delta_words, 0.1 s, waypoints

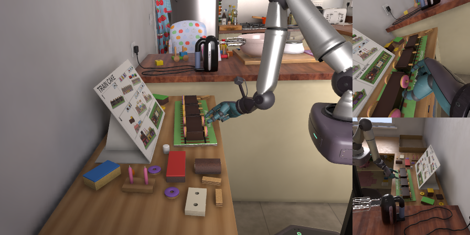R 114 446 999, -85 52 -7, -1 13 99, 42, tips 15 8 124, 15 86 126, 7 43 74, -10 41 65, -22 40 58. Base. Camera 494, -2 40 92, 100 4 0

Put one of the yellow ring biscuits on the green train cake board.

R left 5 up 34 away 22 tipaway 3 ccw 3 tipright 4 close 1t500499500i500500500m500500499r500500500l500499501
